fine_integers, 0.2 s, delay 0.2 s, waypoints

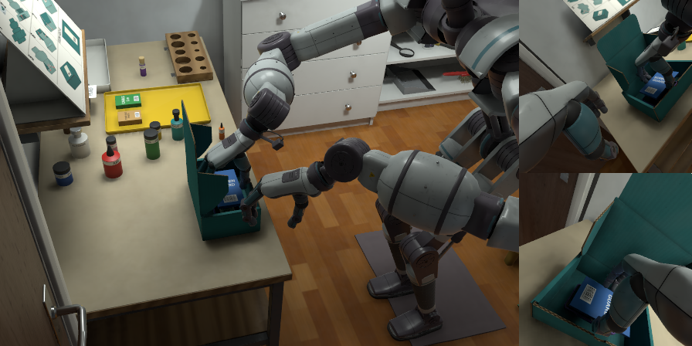R 748 61 877, 2 -1 -100, 100 -1 2, 70, tips 22 8 154, 30 97 155, 6 98 154. L 687 303 979, 13 -4 -99, -93 34 -14, 70, tips 22 -13 153, 29 -103 155, 6 -103 154. Base. Camera 980 1175 1913, -21 -72 -66, -96 26 2
74797,6128,87726,22168,21994,174,6959,2150,764,15361,3006,9718,15471,562,9809,15408,68673,30253,97930,-17544,24950,-1686,6984,2160,-1287,15301,2949,-10279,15455,576,-10343,15449,0,0,0

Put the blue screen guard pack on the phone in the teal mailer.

75040,6047,85126,22195,22147,73,5502,2223,1934,15359,2986,8862,15391,566,9456,15352,68531,30340,98019,-17542,24950,-1694,6946,2128,-1318,15341,2948,-10264,15469,579,-10312,15469,-41,47,3
